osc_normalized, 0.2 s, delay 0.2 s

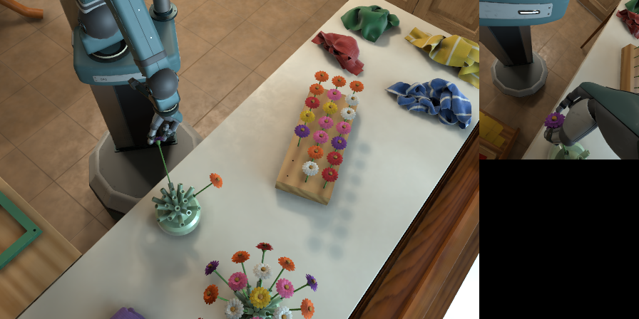R 366 111 153, 31 -51 -80, -46 66 -60, 24, tips 15 19 124, 15 72 125, 7 43 67. Base. Camera 1047 192 1177, -49 11 -87, 18 98 3

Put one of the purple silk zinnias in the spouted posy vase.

[0.076, 0.015, -0.045, 0.002, -0.003, -0.011, 0.81, 0.000, 0.000, 0.000, 0.000, 0.000, 0.000, 0.000, 0.000, 0.000, 0.000, 0.000, 0.000]
